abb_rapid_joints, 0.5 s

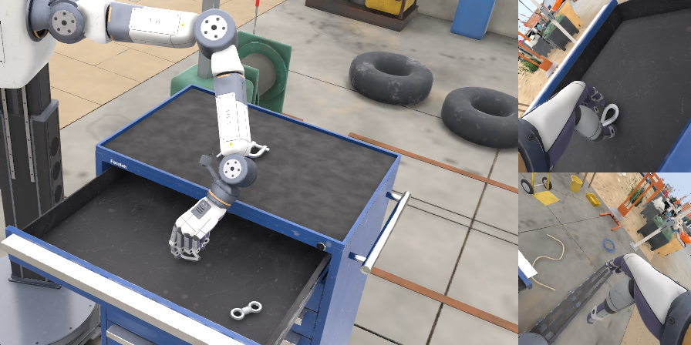R joints 109 15 -86 115 74 -96 98, 450 38 1198, 0 0 -100, 100 0 0, 96, tips 15 -12 123, 21 106 124, 4 106 125, -13 107 122, -28 104 102. L joints 11 95 -58 80 -18 44 73, 348 580 875, 0 0 -100, -69 73 0, 30, tips 15 -16 124, 15 -78 125, 6 -44 74, -10 -40 66, -22 -40 59. Torso joints 775. Base. Camera 1444 745 1835, -84 -2 -55, -10 99 12
T_ROB_R: MoveAbsJ [109.5,15.4,-86.5,115.1,74.1,-95.9,98.4], vmax, fine, tool0;
T_ROB_R: g_MoveTo 96.0;
T_ROB_R: Set_thumb [14.9,-12.0,123.1];
T_ROB_R: Set_index [21.1,105.6,124.2];
T_ROB_R: Set_middle [3.9,106.3,125.3];
T_ROB_R: Set_ring [-12.6,106.7,121.6];
T_ROB_R: Set_little [-28.2,104.3,102.2];
T_ROB_L: MoveAbsJ [10.8,95.4,-58.2,79.7,-17.9,43.6,72.5], vmax, fine, tool0;
T_ROB_L: g_MoveTo 30.3;
T_ROB_L: Set_thumb [15.1,-15.7,124.0];
T_ROB_L: Set_index [15.2,-78.1,125.1];
T_ROB_L: Set_middle [6.0,-43.8,73.9];
T_ROB_L: Set_ring [-9.6,-40.5,65.7];
T_ROB_L: Set_little [-21.6,-39.5,59.1];
Set_torso [774.6];
Set_base [0.0,0.0,0.0];

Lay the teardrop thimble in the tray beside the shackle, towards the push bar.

T_ROB_L: MoveAbsJ [10.6,94.5,-58.3,79.2,-18.1,43.2,72.1], vmax, fine, tool0;
T_ROB_L: g_MoveTo 19.2;
T_ROB_L: Set_thumb [15.1,-22.7,124.1];
T_ROB_L: Set_index [15.3,-70.4,125.1];
T_ROB_L: Set_middle [5.7,-43.2,73.7];
T_ROB_L: Set_ring [-9.6,-40.4,65.2];
T_ROB_L: Set_little [-21.4,-39.5,59.2];
Set_base [0.0,-0.1,0.0];
